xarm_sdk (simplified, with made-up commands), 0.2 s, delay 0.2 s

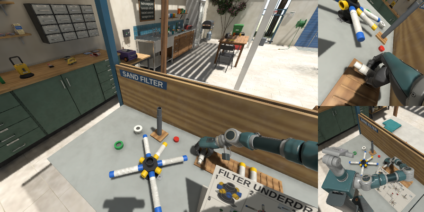R 502 -318 27, 0 0 -100, 63 78 0, 25, tips 15 26 125, 24 67 125, 6 66 126, -10 40 66, -22 39 59. Base. Camera 139 -18 683, 79 -11 -61, -14 -99 0
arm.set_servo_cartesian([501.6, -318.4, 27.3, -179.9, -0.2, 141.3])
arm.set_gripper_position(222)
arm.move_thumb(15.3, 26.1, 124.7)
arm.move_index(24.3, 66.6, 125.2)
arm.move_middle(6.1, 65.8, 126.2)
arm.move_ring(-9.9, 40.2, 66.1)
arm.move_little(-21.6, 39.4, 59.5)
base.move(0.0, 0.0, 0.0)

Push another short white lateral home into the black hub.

arm.set_servo_cartesian([501.5, -318.3, 27.2, -179.9, -0.2, 141.3])
arm.set_gripper_position(63)
arm.move_thumb(18.4, 55.4, 114.2)
arm.move_index(21.6, 53.5, 121.1)
arm.move_middle(5.3, 51.4, 119.6)
arm.move_ring(-9.9, 40.2, 63.1)
arm.move_little(-20.6, 39.4, 56.4)
base.move(0.0, -0.1, 0.0)
